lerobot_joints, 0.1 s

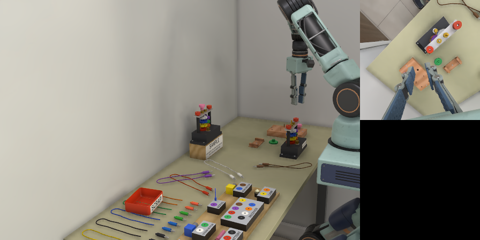R joints 20 41 -53 93 36 64 125, 321 -437 865, 1 -1 -100, 47 88 0, 29. Torso joints 236. Base. Camera -141 1310 1358, 49 -82 -31, -86 -50 -5
{"j1.pos": 20.1, "j2.pos": 40.9, "j3.pos": -53.3, "j4.pos": 92.9, "j5.pos": 36.1, "j6.pos": 64.1, "j7.pos": 125.3, "grip.pos": 21, "t1.pos": 235.7, "forward.pos": 0.0, "left.pos": 0.0, "turn_left.pos": 0.0}

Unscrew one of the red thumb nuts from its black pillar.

{"j1.pos": 12.1, "j2.pos": 41.4, "j3.pos": -60.0, "j4.pos": 100.4, "j5.pos": 40.3, "j6.pos": 62.4, "j7.pos": 145.7, "grip.pos": 21, "t1.pos": 235.4, "forward.pos": 0.0, "left.pos": 0.0, "turn_left.pos": 0.0}
